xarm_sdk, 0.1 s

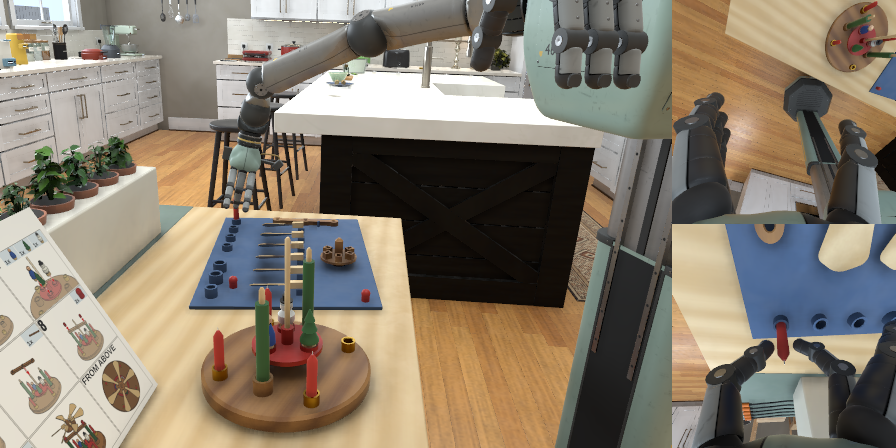R 558 -669 72, 22 2 -97, 14 99 5, 21, tips 0 -21 145, 23 103 129, 0 18 147, -23 102 129. L 418 299 479, 0 0 -100, 0 -100 0, 126, tips 0 76 145, 23 -74 147, 0 -74 147, -23 -74 147. Base. Camera 683 680 493, -26 -90 -34, -96 27 3
right.set_servo_cartesian([558.4, -668.5, 71.6, 176.8, 12.6, 171.4])
right.set_gripper_position(142)
right.move_thumb(0.0, -20.6, 144.8)
right.move_index(23.0, 103.1, 128.6)
right.move_middle(0.0, 18.2, 146.5)
right.move_ring(-23.0, 102.4, 129.4)
left.set_servo_cartesian([417.7, 298.7, 479.0, -180.0, 0.1, 0.0])
left.set_gripper_position(850)
left.move_thumb(0.0, 75.7, 144.9)
left.move_index(23.0, -74.0, 146.6)
left.move_middle(0.0, -74.0, 146.6)
left.move_ring(-23.0, -74.0, 146.5)
base.move(0.0, 0.0, 0.0)

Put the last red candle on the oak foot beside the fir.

right.set_servo_cartesian([559.3, -668.8, 70.0, 176.8, 12.6, 171.4])
right.set_gripper_position(145)
right.move_thumb(0.0, -19.8, 144.6)
right.move_index(23.0, 103.3, 129.0)
right.move_middle(0.0, 18.7, 146.8)
right.move_ring(-23.0, 101.9, 129.2)
left.set_servo_cartesian([417.6, 298.6, 479.0, -180.0, 0.1, 0.0])
